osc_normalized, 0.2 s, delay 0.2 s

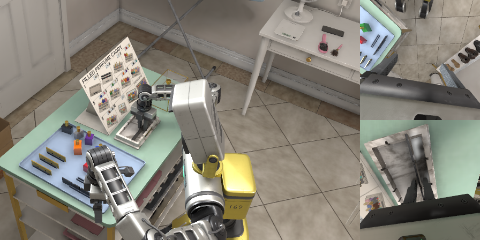R 248 -514 800, 0 0 -100, -88 47 0, 17. L 380 136 1107, 0 0 -100, 0 100 0, 110. Base. Camera 297 901 2207, -11 -72 -69, -99 4 12

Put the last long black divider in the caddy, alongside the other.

[0.050, 0.080, 0.199, -0.001, -0.003, 0.036, 0.69, 0.000, 0.000, 0.000, 0.000, 0.000, 0.000, -1.00, 0.000, 0.000, 0.000]
